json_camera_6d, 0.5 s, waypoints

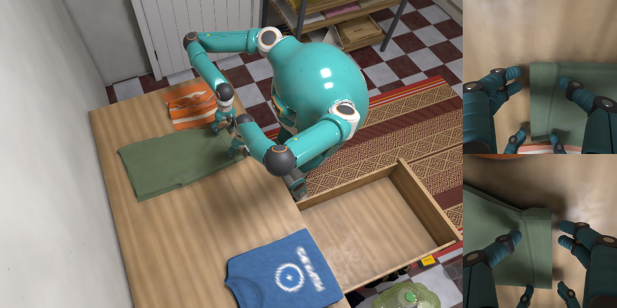R -30 -107 1532, -2 58 82, 90 -35 27, 50, tips 0 -34 145, 12 33 146, -12 33 147. L 35 0 1469, -5 49 87, -89 37 -26, 49, tips 0 34 145, 12 -33 146, -12 -32 146. Base. Camera 2103, -2 -50 -86
{"right": {"position": [-0.030, -0.107, 1.532], "rotation": [-0.439, -0.739, 0.511, 0.898, -0.347, 0.269], "gripper": 0.050, "thumb": [0.000, -0.034, 0.145], "index": [0.012, 0.033, 0.146], "middle": [-0.012, 0.033, 0.147]}, "left": {"position": [0.035, 0.000, 1.469], "rotation": [0.445, 0.794, -0.414, -0.894, 0.366, -0.259], "gripper": 0.049, "thumb": [0.000, 0.034, 0.145], "index": [0.012, -0.033, 0.146], "middle": [-0.012, -0.032, 0.146]}, "base": [0.000, 0.000, 0.000]}

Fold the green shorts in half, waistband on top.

{"right": {"position": [-0.030, -0.099, 1.545], "rotation": [-0.432, -0.744, 0.510, 0.901, -0.335, 0.275], "gripper": 0.050, "thumb": [0.000, -0.034, 0.145], "index": [0.012, 0.033, 0.147], "middle": [-0.012, 0.033, 0.147]}, "left": {"position": [0.033, 0.007, 1.482], "rotation": [0.437, 0.797, -0.417, -0.897, 0.352, -0.267], "gripper": 0.050, "thumb": [0.000, 0.034, 0.145], "index": [0.012, -0.033, 0.147], "middle": [-0.012, -0.033, 0.146]}, "base": [0.000, 0.000, 0.000]}
